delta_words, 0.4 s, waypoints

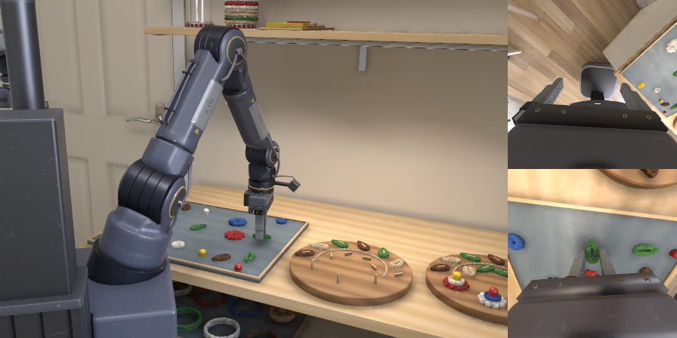R 27 546 1250, 0 100 0, -21 0 -98, 26. L -592 291 1271, 0 100 0, 97 0 23, 110. Base. Camera 582, 0 28 96, 100 -2 0

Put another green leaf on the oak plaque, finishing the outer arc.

R right 58 up 48 near 40 ccw 6 close 6 L near 1 tipaway 0 B500500500
